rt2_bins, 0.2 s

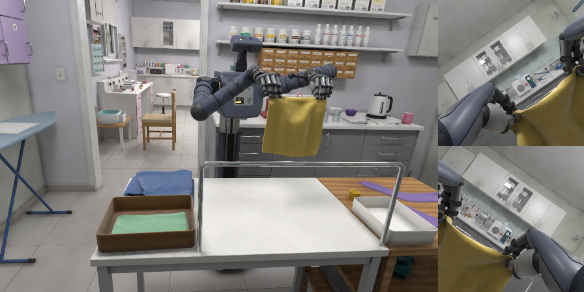R 664 -78 472, 67 1 -74, 74 -6 67, 0, tips 16 38 124, 28 51 125, 5 53 126, -12 50 120, -28 49 110. L 697 95 472, 62 -26 -74, -71 20 -67, 1, tips 16 -35 124, 22 -51 126, 5 -52 126, -12 -51 120, -27 -49 110. Base. Camera 1665 -623 614, -91 28 -31, 28 96 4

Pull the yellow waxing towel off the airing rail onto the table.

0 135 123 112 130 131 130 255 128 128 128 128 128 128 128 128 128 128 128 128 128 128 128 134 122 112 130 132 128 254 128 128 128 128 128 128 128 128 128 128 128 128 128 128 128 128 128 128
